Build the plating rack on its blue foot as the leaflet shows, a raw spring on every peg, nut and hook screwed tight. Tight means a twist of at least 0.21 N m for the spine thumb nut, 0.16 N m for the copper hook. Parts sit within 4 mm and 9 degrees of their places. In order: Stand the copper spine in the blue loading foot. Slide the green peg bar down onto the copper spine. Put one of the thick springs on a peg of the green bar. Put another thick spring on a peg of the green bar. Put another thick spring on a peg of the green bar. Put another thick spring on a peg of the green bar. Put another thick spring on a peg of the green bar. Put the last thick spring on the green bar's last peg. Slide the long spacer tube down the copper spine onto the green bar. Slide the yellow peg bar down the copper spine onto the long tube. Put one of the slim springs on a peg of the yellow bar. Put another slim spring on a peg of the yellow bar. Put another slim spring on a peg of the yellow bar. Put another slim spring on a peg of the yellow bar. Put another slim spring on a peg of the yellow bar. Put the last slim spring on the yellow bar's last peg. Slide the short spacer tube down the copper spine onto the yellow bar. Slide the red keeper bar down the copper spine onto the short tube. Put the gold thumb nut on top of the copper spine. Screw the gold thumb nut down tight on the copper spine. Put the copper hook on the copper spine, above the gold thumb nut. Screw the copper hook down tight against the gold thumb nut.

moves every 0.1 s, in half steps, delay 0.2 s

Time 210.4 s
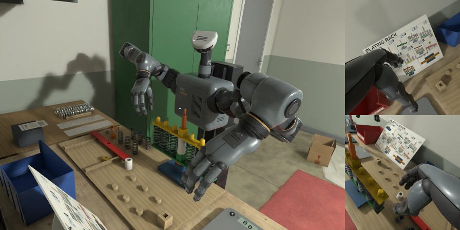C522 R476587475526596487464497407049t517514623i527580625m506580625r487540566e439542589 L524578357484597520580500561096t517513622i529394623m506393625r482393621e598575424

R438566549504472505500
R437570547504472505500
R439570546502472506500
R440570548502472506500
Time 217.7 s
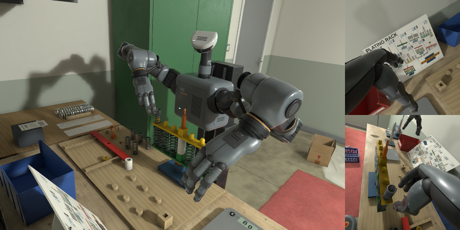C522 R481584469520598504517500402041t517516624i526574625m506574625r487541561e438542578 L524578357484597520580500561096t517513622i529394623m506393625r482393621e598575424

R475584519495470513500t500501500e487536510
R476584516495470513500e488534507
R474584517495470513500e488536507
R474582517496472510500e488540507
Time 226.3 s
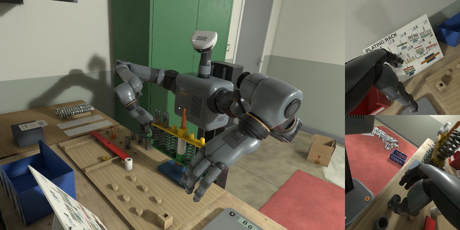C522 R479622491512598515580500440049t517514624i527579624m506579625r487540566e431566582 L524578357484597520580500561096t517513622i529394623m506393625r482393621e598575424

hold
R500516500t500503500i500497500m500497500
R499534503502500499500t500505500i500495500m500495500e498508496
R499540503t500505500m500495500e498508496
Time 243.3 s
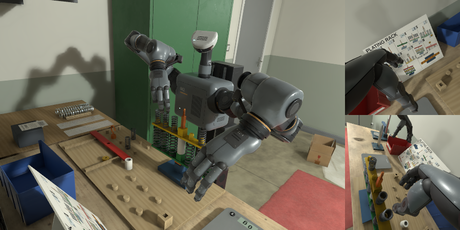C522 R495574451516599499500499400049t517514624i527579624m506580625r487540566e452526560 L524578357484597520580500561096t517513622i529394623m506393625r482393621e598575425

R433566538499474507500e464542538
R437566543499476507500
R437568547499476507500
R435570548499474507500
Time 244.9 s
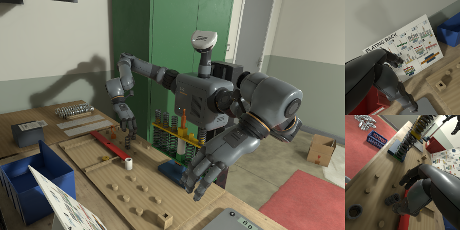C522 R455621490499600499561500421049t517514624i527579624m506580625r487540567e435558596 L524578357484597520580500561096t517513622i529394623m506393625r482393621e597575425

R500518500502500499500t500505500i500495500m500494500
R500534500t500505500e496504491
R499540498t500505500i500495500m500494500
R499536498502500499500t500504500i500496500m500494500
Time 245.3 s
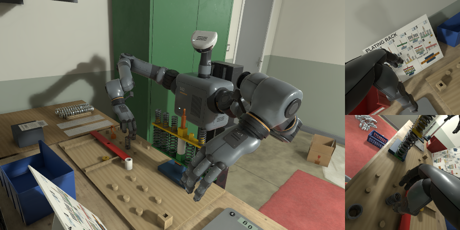C522 R455624490500600500561500421042t517517624i526576624m506576625r487540567e434558595 L524578357484597520580500561096t517513622i529394623m506393625r482393621e597575425

R500524500t500504500i500496500m500494500
R500508500t500504500i500496500m500494500
Rt500504500i500496500m500494500
Rt500505500i500496500m500494500
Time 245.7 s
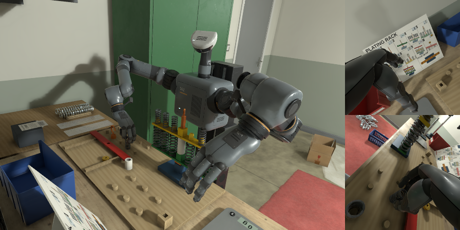C522 R454630490500600501561501421031t517522624i526571624m506569625r487540567e433560593 L524578357484597520580500561096t517513622i529394623m506393625r482393621e598575425

Rt500505500i500496501m500494500
Rt500505500i500496501m500494500
Rt500499500i500495500m500499499
Ri499493500
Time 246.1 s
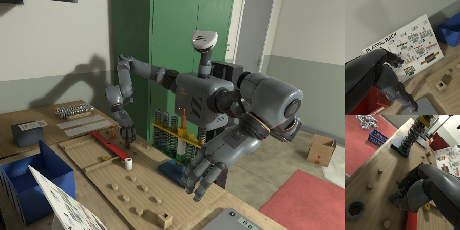C522 R454630490500600501561501421022t517526624i525566625m506563626r487540567e433560593 L524578357484597520580500561096t517513622i529394623m506393625r482393621e598575425

Ri499493499
Rt500506499i500498499m500497499
R500498500t501513497i500497498m500495498r500500498
R500488500t501512498i500498499m500496499r500500497
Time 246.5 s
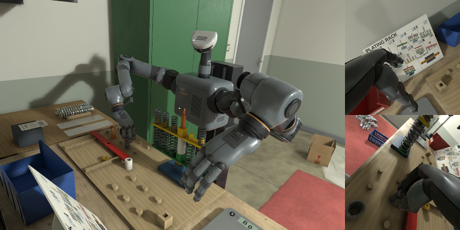C522 R454630490500600501561501421021t517524624i525561625m506562624r487540567e433560593 L524578357484597520580500561096t517513622i529394623m506393625r482393621e598575425

R502474499t501511498i500496499m500495499
R506454493500502500500t501512497i500494498m500494498r500500497
R513440484500504500500t501512497m500493497r500500497
R527440461500510500500i499493498e502472473
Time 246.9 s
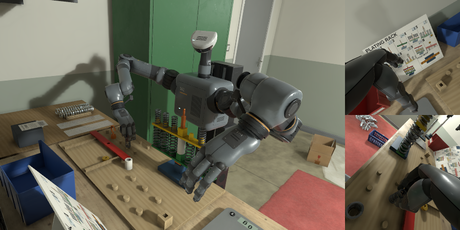C522 R455626489500600501561501421019t517527624i525563625m506562625r487540564e434559593 L524578357484597520580500561096t517513622i529394623m506393625r482393621e598575425

R543446437500516500500t501513497r500500497e500468448
R552452425499518498500e500470437
R553450424499518498500t501514496m500493497r500500497e505468433
R552450427498518501500t501516496i499492498m500492497r500501497e511466431
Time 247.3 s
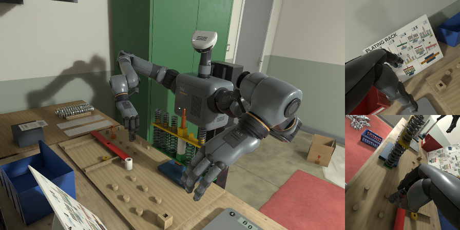C522 R462614479500600501554501416018t517527624i525562625m506561625r487541560e434554587 L524578357484597520580500561096t517513622i529394623m506393625r482393621e597575425

R552452427498518501500t502517495i499492497e515466431
R553452429497518499500i499491497m500491496e522464431
R550450428497518499500r500501499
R550450428500518500500
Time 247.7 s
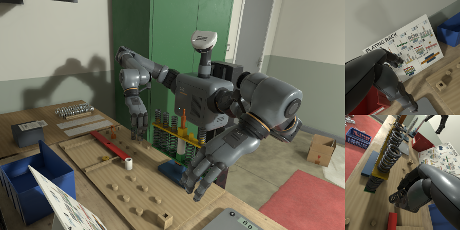C522 R474603463501600501542501409018t517527624i525562625m506561625r487541557e436546572 L524578357484597520580500561096t517513622i529394623m506393625r482393621e597575425

R552450427500518500500
R554450426497518499500e545466430
R552452427497518499500e551466434
R550450428498518501500e555472434
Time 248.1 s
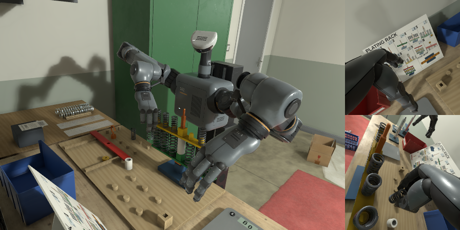C522 R485592447501600501529501404018t517527623i525562625m506561624r486542556e443539556 L524578357484597520580500561096t517513622i529394623m506393625r482393621e597575425

R552450427498518501500e560478435
R554450431497518499500e566480439
R559450439497520499500
R573454466498524501500
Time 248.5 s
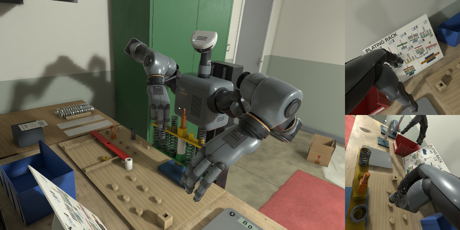C522 R497582431502600500515500401018t517527623i525562625m506561624r486542556e456533541 L524578357484597520580500561096t517513622i529394623m506393625r482393621e598575425

R582462499498526501500
R580476537498524501500
R568490561497520499500e529450534
R547508557499514498500
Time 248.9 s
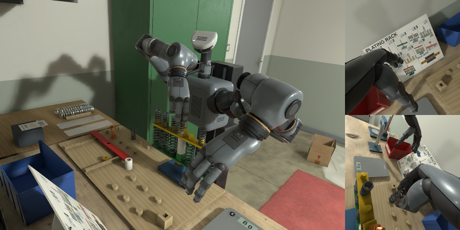C522 R514573426502600499497499400018t517527623i525562625m506561624r486542556e471527533 L524578357484597520580500561096t517513622i529394623m506393625r482393621e597575424

R525522535500508500500
R512520514
R503508501502500499500
hold
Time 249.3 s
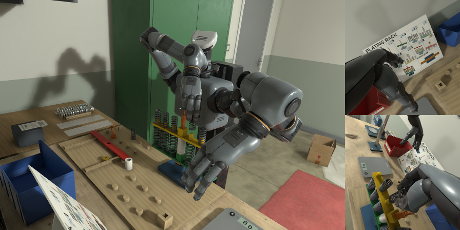C522 R523575436502600498488498401018t517527623i525562625m506561624r486542556e475519538 L524577358484597520580500561096t517513622i529394623m506393625r482393621e597575425

hold
hold
hold
R500508500501500502500
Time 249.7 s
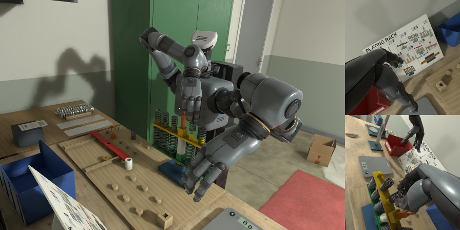C522 R523576436502600499488499401018t517527623i525562625m506561624r486542556e475520538 L524578357484597520580500561096t517513622i529394623m506393625r482393621e597575425

R500518500502502504500
R500526500
R500528500
R500530500
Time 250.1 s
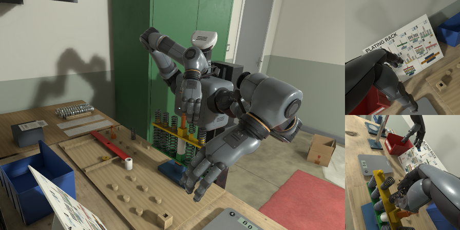C522 R523578436501600499487499401018t517527623i525562625m506561624r486542556e475520538 L524578357484597520580500561096t517513622i529394623m506393625r482393621e597575425

R500528500e503502497
R500518500e504498498
hold
Rt501516496r500501500
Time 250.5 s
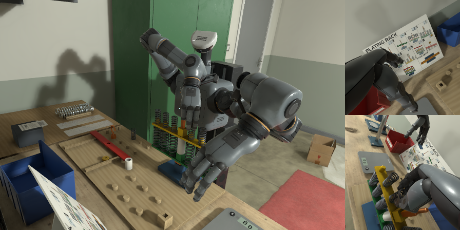C522 R522585436501600500487500401018t517527623i525562625m506561624r486542556e475521537 L524578357484597520580500561096t517513622i529394623m506393625r482393621e597575425

hold
Rt501514497i499493498m500492497
Rt500506499i500497499m500497499
R501498502t501500500i500501500m500501500r500499500
Rt500499500
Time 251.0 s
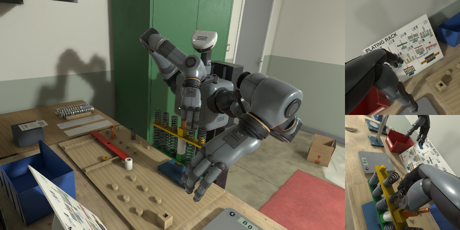C522 R523585436501600499487500401018t517527624i525562625m506561624r486543556e475520537 L524578357484597520580500561096t517513622i529394623m506393625r482393621e598575425

Rt500499500i500502500m500502500
Rt500498500i500502500m500502500
R500496500t500496500i500505500m500505500
R500474500t500491500i501511500m500512500r500499505
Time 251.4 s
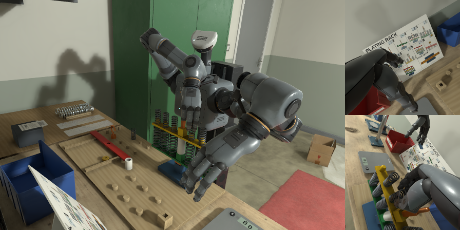C522 R523585436501600499487500401022t517525624i525564625m506563625r486542556e475520537 L524578357484597520580500561096t517513622i529394623m506393625r482393621e598575425

R501448502t500488500i501514500m500515500r500498506
R502434525500496500500t500492500r500498507
R504434552501490497500t500497500r500499505e480480547
R506438573501486497500r500500504
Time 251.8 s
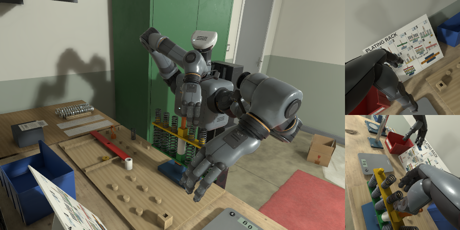C522 R523579436501600499487499401040t517517624i526574625m506574625r487541560e475520538 L524578357484597520580500561096t517513622i529394623m506393625r482393621e598575425

R507444586503484497500
R504452589502484495500
R501458588502484495500r500500501
R488474591503482497500e457508574
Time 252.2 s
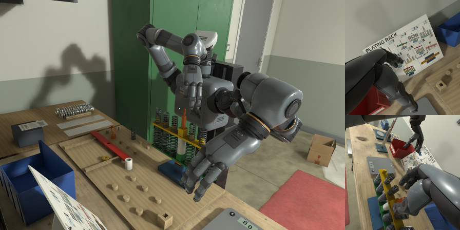C522 R524565451503600500496500400049t517514624i527580625m506580625r487540566e469516550 L524578357484597520580500561096t517513622i529394623m506393625r482393621e597575425

R472494591505478496500e448520579
R455522581504478494500e441534574
R440544565504482494500
R434560551504484494500
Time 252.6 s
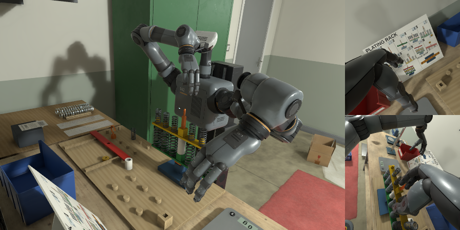C522 R522559468505600501508500400049t517514624i527580625m506580625r487540567e459518566 L524578357484597520580500561096t517513622i529394623m506393625r482393621e597575424

R435566542503484497500
R434566540503484497500
R434566540503484497500e470552560
R433566542503484497500e479548560
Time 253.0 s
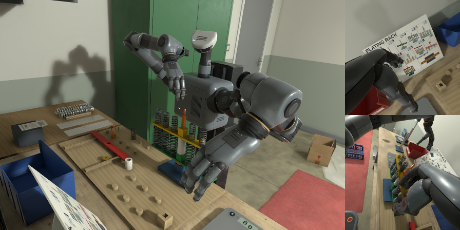C522 R508571482509600504523501403049t517514624i527580625m506580625r487540567e446529580 L524578357484597520580500561096t517513622i529394623m506393625r482393621e597575425

R435564542503484497500e483548559
R434564540503484497500e488546555
R434566540501484497500e493546552
R435564542501484497500e498542548
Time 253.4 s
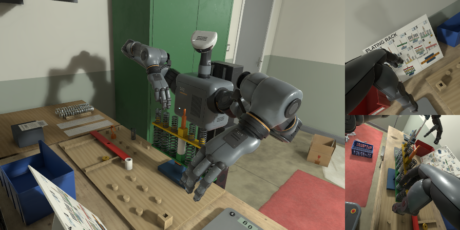C522 R493585492512599506535502406049t517514624i527580625m506580625r487540567e441540593 L524578357484597520580500561096t517513622i529394623m506393625r482393621e597575425

R435564542503484497500e502534542
R434564540503484497500
R434566540501484497500
R434564540501484497500
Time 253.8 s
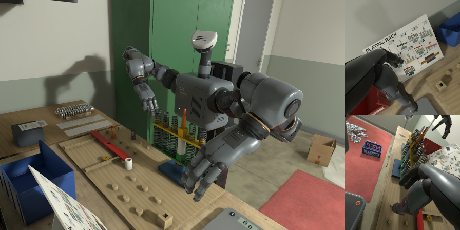C522 R478600500514599508546501411049t517514624i527580625m506580625r487540567e440549604 L524578357484597520580500561096t517513622i529394623m506393625r482393621e597575425

R435564542503484497500
R442556537501486497500
R451546529502488499500
R471528518
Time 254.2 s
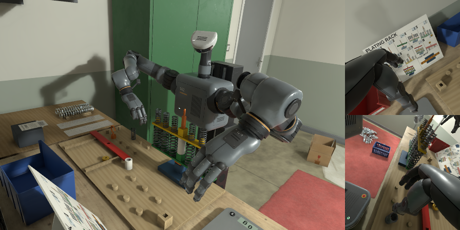C522 R465612508515598511556500417049t517514624i527580625m506580625r487540567e441556611 L524578357484597520580500561096t517513622i529394623m506393625r482393621e597575425

R491510506
hold
R502500499500500500500
R500500500
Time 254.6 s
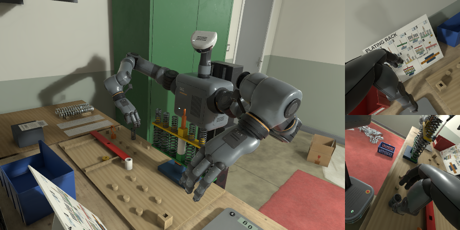C522 R456621514516598513561500421049t517514624i527580625m506580625r487540567e441559612 L524578357484597520580500561096t517513622i529394623m506393625r482393621e597575425

Rt500502500i500498500m500498500
R500514500t500505500i500495500m500495500
R502534499500498500500m500495500
R502544499t500505500i499495500m500495500
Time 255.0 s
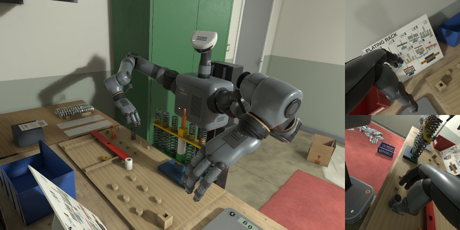C522 R457621514516598513561500421049t517514624i527579625m506579625r487540567e441559612 L524578357484597520580500561096t517513622i529394623m506393625r482393621e597575425

R500542500t500505500i499494500m500495500e494504491
R501528502497500499500t500505500i499494500m500495500e498502494
Rt500505500i499494500m500495500
Rt500505500i499494500m500495500
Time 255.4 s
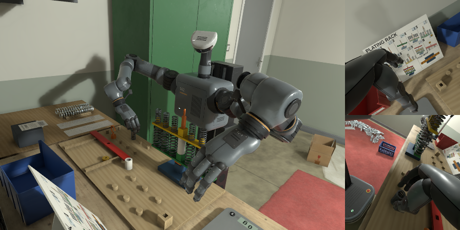C522 R457629514516598513562500421036t517520624i526573625m506573625r487540567e439561610 L524578357484597520580500561096t517513622i529394623m506393625r482393621e597575425

Rt500506500i499494500m500495500
Rt500506500i499494500m500494500
Rt500506500i499493500m500494500
R500500500t500501499i500498499m500497499
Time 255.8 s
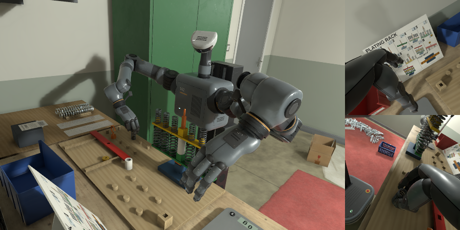C522 R457631514516598512562499422023t517526624i525565625m506567625r487540567e439561610 L524578357484597520580500561096t517513622i529394623m506393625r482393621e597575425

Rt500508498i500496499r500500499
Rt501515496i500494498m500496498r500500497
Rt502520494i499491497m500494497
Rt502518495m500493497r500500497
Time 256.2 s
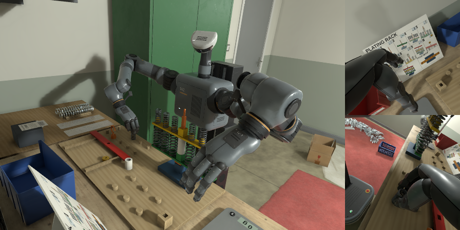C522 R457631513516598512562499421020t517526624i525563625m506563625r487540567e439561610 L524578357484597520580500561096t517513622i529394623m506393625r482393621e597575425

Ri499490497m500492497r500500497
Rr500500497e497520503
Rr500500497e497534508
Re497538510
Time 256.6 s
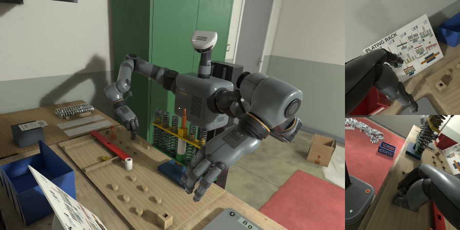C522 R457631513516598512562499421018t516529624i525563625m506564625r487540563e439561610 L524578357484597520580500561096t517513622i529394623m506393625r482393621e597575425

Rt503517495r500501497e498534505
Re498536505
Re499540507
Rr500501498e499544503
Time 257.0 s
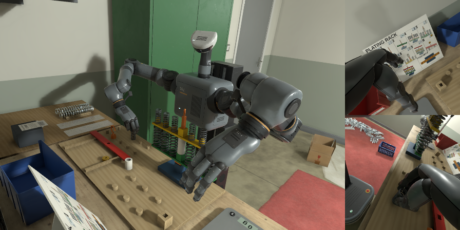C522 R457631513516598512562499421018t516529624i525563625m506564625r487540559e439568612 L524578357484597520580500561096t517513622i529394623m506393625r482393621e597575425

R500502500503500501500e499546503 Le500498500
Re501560502
R500498500500500500500e502554506
R501490502e503530501
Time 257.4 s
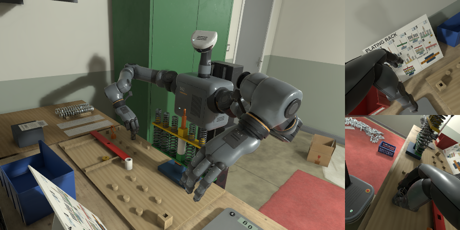C522 R457631513516598512562500421018t517529624i525563625m506564625r487542557e438577613 L524578357484597520580500561096t517513622i529394623m506393625r482393621e598574425

R502474499e500514500
R507450495e497494497
R515432490500502500500e494484490
R533424476500508500500e488478481 Le497504497
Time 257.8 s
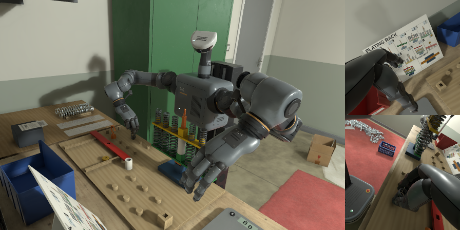C522 R457628513516598512562500421018t517529624i525563625m506564625r487542556e439585613 L524578357484597520580500561096t517513622i529394623m506393625r482393621e598574425

R552424464500514500500
R560422456500514500500
R560422456500514500500
R561424458499516498500
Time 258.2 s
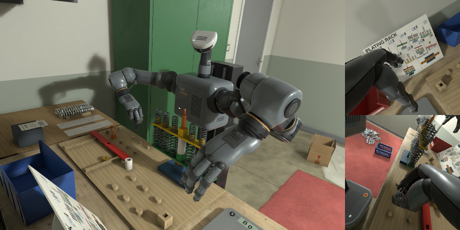C522 R462614510517598511558500419018t517529624i525563625m506564625r487542556e436581609 L524578357484597520580500561096t517513622i529394623m506393625r482393621e597575425

R559424459499516498500
R560422456499514498500
R560422456499514498500e488456434
R560424456500516500500
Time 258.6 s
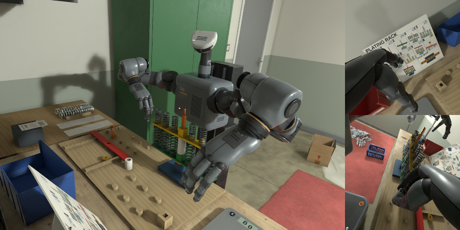C522 R477595499518598509547500412018t517529624i525563625m506564625r487542556e432576597 L524578357484597520580500561096t517513622i529394623m506393625r482393621e597575425

R562424455498516501500
R565430452497514499500
R566438445499516498500
R567452436499516498500
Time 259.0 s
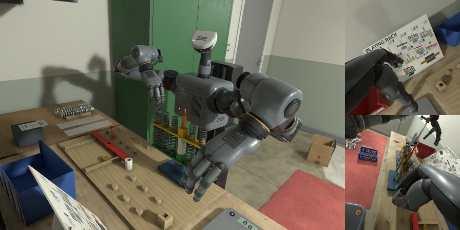C522 R491578489519598508537500407018t517529624i525563625m506564625r487542556e430566581 L524578357484597520580500561096t517513622i529394623m506393625r482393621e597575425

R571466430497516499500
R570482424497516499500
R570492422497516499500e542456418
R569498420498514501500e548458422
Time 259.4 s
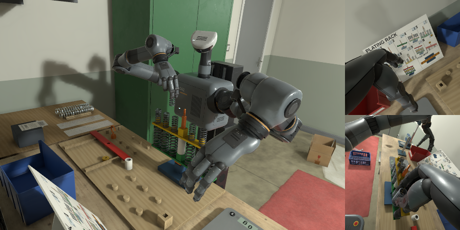C522 R506567476520598506526500403018t517529624i525563625m506564625r487542556e435555561 L524578357484597520580500561096t517513622i529394623m506393625r482393621e597575425

R568498418498514501500e553466422
R568500418497516499500e559472426
R569500420497516499500e565474431
R569500420497514499500e572478432
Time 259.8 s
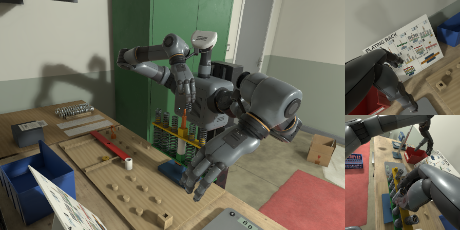C522 R520566461520598504516500401018t517529624i525563625m506564625r487542556e446546543 L524578357484597520580500561096t517513622i529394623m506393625r482393621e597575425

R568500418497514499500e579480435
R567502416497516499500e585486439
R559504416497516499500e591484448
R524518415497516499500e573494462
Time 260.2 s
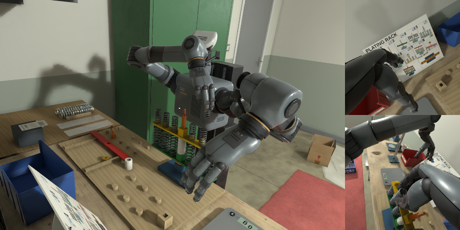C522 R538566441521598501504500400018t517529624i525563625m506564625r487542556e462540528 L524578357484597520580500561096t517513622i529394623m506393625r482393621e597575425

R488530418497518499500e547518466
R470540441497514499500e519522477
R469544467e497516493
R479528487497502499500e490510497
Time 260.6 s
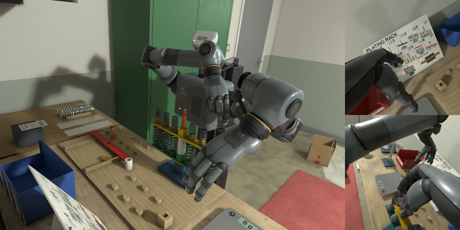C522 R545570422521598498491500400018t517529624i525563625m506564625r487542556e479540518 L524578357484597520579500561096t517513622i529394623m506393625r482393621e597575425

L501498502
hold
hold
R497508499500502500500
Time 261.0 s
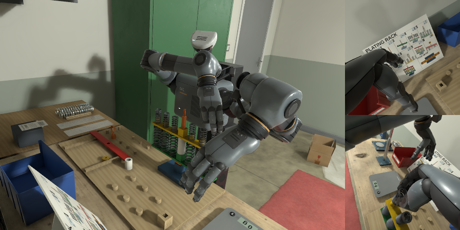C522 R541576418521598497488499401018t517529624i525563625m506564625r487542556e478542517 L524578357484597520580500561096t517513622i529394623m506393625r482393621e597575425

R497518499
R498526501
R500530500
R500530500
